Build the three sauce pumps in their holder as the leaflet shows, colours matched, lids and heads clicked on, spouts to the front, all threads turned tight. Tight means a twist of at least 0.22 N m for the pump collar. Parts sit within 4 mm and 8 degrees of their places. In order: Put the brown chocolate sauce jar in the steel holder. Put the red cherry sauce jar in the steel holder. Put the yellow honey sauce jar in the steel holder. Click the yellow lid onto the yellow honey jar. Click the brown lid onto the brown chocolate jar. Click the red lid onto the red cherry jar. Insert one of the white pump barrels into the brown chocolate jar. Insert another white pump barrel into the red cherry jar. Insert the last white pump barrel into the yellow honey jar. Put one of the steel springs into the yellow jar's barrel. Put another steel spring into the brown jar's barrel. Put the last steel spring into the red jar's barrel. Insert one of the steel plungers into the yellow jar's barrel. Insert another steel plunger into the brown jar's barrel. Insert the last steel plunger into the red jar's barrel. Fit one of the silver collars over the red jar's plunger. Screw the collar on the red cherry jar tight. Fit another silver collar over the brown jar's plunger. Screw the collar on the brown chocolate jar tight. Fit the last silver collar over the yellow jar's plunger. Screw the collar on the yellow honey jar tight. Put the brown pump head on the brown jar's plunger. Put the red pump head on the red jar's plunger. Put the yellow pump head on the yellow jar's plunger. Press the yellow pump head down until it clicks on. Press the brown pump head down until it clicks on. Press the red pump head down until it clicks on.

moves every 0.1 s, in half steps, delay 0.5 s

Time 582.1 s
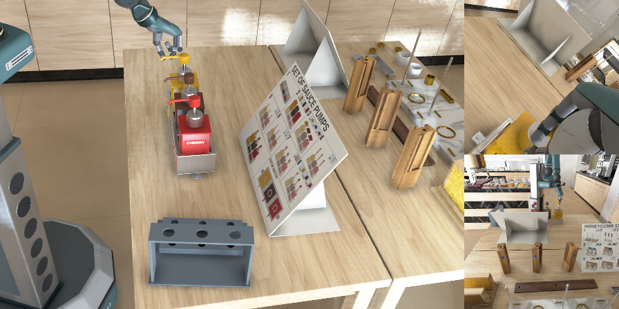C540 R467679576500600500595500532001t515534624i516556625m506544574e397552549

R500464506t501510496i502491496m500500497
R500450500t500495502i499506502m500500503
R502448487500504500500t500497501i499503501m500500502
R509456458500510500500t500498500m500500499
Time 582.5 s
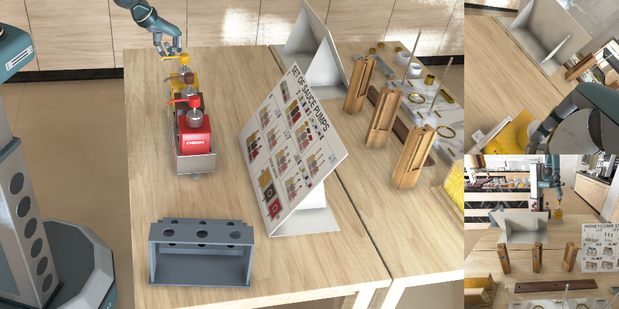C540 R467679576500600500595500532000t515541623i517552624m506544573e397552548

R514468430498516501500t499497501i499502501m500500502
R518480406498522501500m500500502
R520488397500524500500t500498501
R521496391500526500500
